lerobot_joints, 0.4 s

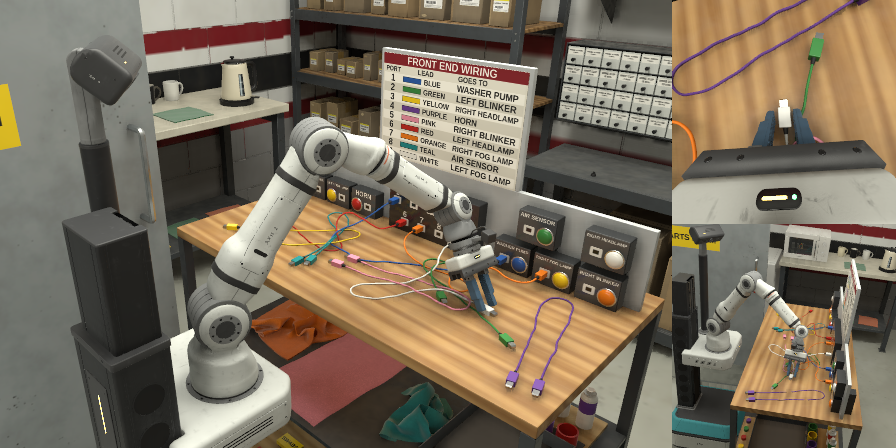R joints 23 28 98 -41 53 101, 546 -328 22, -7 -54 -84, -99 15 -1, 26. Torso joints 362. Base. Camera -522 -926 748, 64 65 -41, 71 -70 0
{"j1.pos": 22.6, "j2.pos": 28.2, "j3.pos": 97.8, "j4.pos": -41.2, "j5.pos": 52.7, "j6.pos": 101.4, "grip.pos": 23, "t1.pos": 361.7, "forward.pos": 0.0, "left.pos": 0.0, "turn_left.pos": 0.0}

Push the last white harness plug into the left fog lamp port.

{"j1.pos": 22.6, "j2.pos": 28.3, "j3.pos": 97.7, "j4.pos": -41.2, "j5.pos": 52.7, "j6.pos": 101.4, "grip.pos": 0, "t1.pos": 361.7, "forward.pos": 0.1, "left.pos": 0.0, "turn_left.pos": 0.0}
